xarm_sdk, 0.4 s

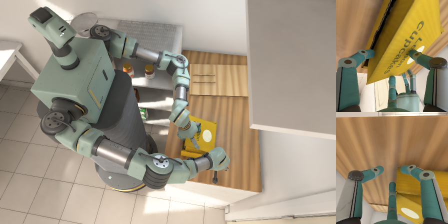R 648 -128 58, 13 24 -96, -87 49 1, 44, tips 0 -30 147, 26 15 146, -25 16 146. L 519 -44 118, 34 0 -94, 48 86 17, 86, tips 0 50 147, 44 -26 147, -45 -25 146. Base. Camera 477 -448 1099, -10 48 -87, 99 17 -2
right.set_servo_cartesian([648.2, -128.5, 57.9, 179.5, 15.7, -119.6])
right.set_gripper_position(264)
right.move_thumb(0.0, -30.0, 146.7)
right.move_index(26.3, 15.2, 146.3)
right.move_middle(-25.1, 15.9, 146.2)
left.set_servo_cartesian([519.0, -44.4, 118.1, 169.9, 17.1, 148.1])
left.set_gripper_position(513)
left.move_thumb(0.0, 50.4, 146.9)
left.move_index(44.1, -25.6, 146.5)
left.move_middle(-44.9, -24.7, 146.5)
base.move(0.0, 0.0, 0.0)

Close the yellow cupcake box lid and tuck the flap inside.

right.set_servo_cartesian([648.2, -128.7, 58.1, 179.6, 15.7, -119.4])
right.set_gripper_position(271)
right.move_index(26.5, 15.2, 146.3)
right.move_middle(-26.0, 16.0, 147.2)
left.set_servo_cartesian([516.6, -44.1, 114.6, 169.5, 17.4, 147.9])
left.set_gripper_position(496)
left.move_thumb(0.0, 51.8, 146.2)
left.move_index(42.8, -25.3, 146.6)
left.move_middle(-40.8, -25.8, 146.4)
base.move(-0.1, -0.1, 0.0)
